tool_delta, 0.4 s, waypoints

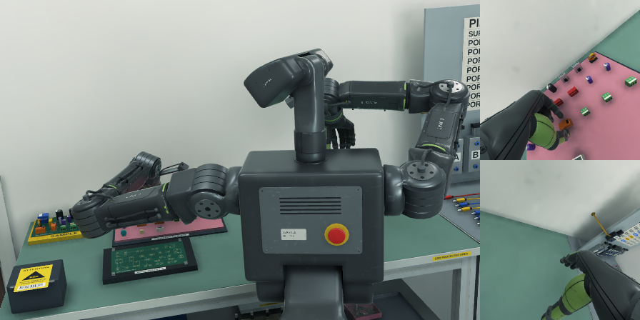R 226 506 1597, 0 100 0, 40 0 92, 96, tips 15 -12 123, 21 106 124, 4 106 125, -13 107 122, -28 104 102. L -298 700 1707, 0 100 -1, 17 -1 -98, 11, tips 15 -28 125, 15 -65 126, 6 -43 75, -10 -40 66, -21 -39 60. Base. Camera 1559, -2 30 95, 100 7 0

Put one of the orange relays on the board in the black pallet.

R500500500 L500500510500500501501t500500500i500499500m500500500r500500500l500500500 B500500500
